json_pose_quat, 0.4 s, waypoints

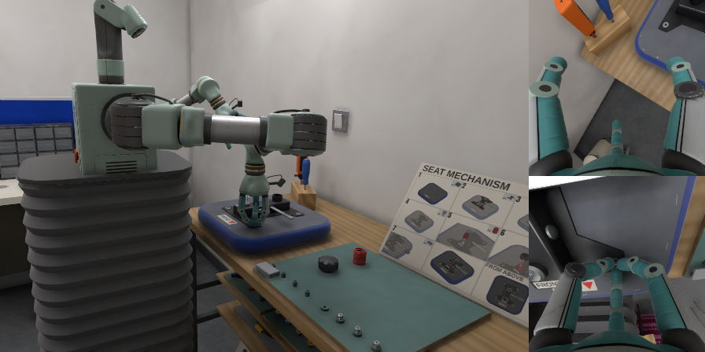R 393 -100 72, 0 0 -100, -55 -83 0, 5, tips 0 -13 146, 8 4 145, -9 4 145. L 535 306 266, 50 -31 -81, -51 -86 1, 142, tips 0 82 147, 71 -41 147, -71 -41 147. Base. Camera -96 -1061 479, 46 85 -24, 88 -47 3
{"right": {"position": [0.393, -0.100, 0.072], "rotation": [0.001, 0.957, -0.289, 0.001], "gripper": 0.005, "thumb": [0.000, -0.013, 0.146], "index": [0.008, 0.004, 0.145], "middle": [-0.009, 0.004, 0.145]}, "left": {"position": [0.535, 0.306, 0.266], "rotation": [0.087, 0.918, -0.247, 0.297], "gripper": 0.142, "thumb": [0.000, 0.082, 0.147], "index": [0.071, -0.041, 0.147], "middle": [-0.071, -0.041, 0.147]}, "base": [0.000, 0.000, 0.000]}

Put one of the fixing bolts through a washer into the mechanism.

{"right": {"rotation": [0.001, 0.957, -0.289, 0.000], "gripper": 0.006, "thumb": [0.000, -0.014, 0.146], "index": [0.010, 0.005, 0.145], "middle": [-0.010, 0.005, 0.145]}, "left": {"position": [0.536, 0.306, 0.266]}}
